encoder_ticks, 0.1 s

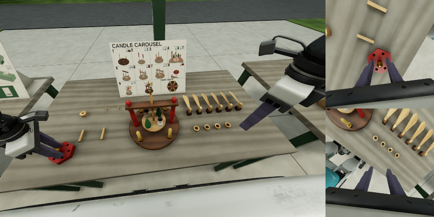R joints 118 77 -96 134 -71 101 28, 300 -300 207, 0 0 -100, 50 -86 0, 45. L joints 101 89 -114 121 -97 79 -26, 331 412 37, -1 0 -100, -84 -54 0, 41. Torso joints 297. Base. Head -6 52. Camera 145 -7 500, 62 -6 -78, -10 -100 0
3393,2928,958,3572,1245,3198,2367,45,3194,3063,751,3422,948,2945,1758,41,297,0,0,2048,1984,2635

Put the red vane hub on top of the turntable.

3393,2928,957,3572,1245,3197,2367,45,3191,3063,750,3421,946,2940,1758,1,297,0,0,2048,1984,2635
